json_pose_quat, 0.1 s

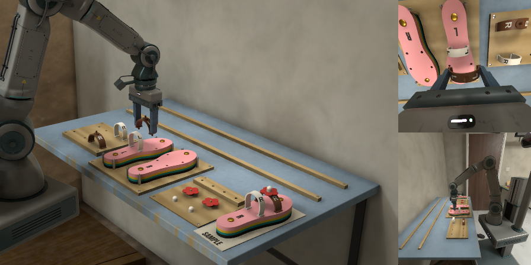R 430 -148 101, 0 0 -100, 21 98 0, 72. Base. Camera -775 -1236 719, 75 55 -37, 60 -80 3
{"arm": {"position": [0.430, -0.148, 0.101], "rotation": [0.002, -0.106, -0.994, -0.001], "gripper": 0.072}, "base": [0.000, 0.000, 0.000]}

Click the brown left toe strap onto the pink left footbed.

{"arm": {"position": [0.431, -0.160, 0.080], "rotation": [0.000, -0.107, -0.994, 0.001], "gripper": 0.057}}
